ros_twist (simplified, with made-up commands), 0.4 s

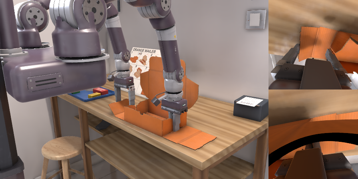R 474 -116 16, 5 0 -100, 4 -100 0, 6. L 457 193 58, 0 -4 -100, 5 -100 4, 94. Base. Camera -214 -734 428, 60 76 -26, 78 -63 -3

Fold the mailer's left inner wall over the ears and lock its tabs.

right_twist: {linear: {x: -0.001, y: -0.001, z: 0.000}, angular: {x: 0.00, y: 0.00, z: 0.00}}
right_gripper: {position: 0.000}
left_twist: {linear: {x: 0.000, y: -0.031, z: 0.039}, angular: {x: 0.00, y: 0.00, z: 0.00}}
left_gripper: {position: 0.092}
cmd_vel: {linear: {x: 0.000, y: 0.000}, angular: {z: 0.000}}
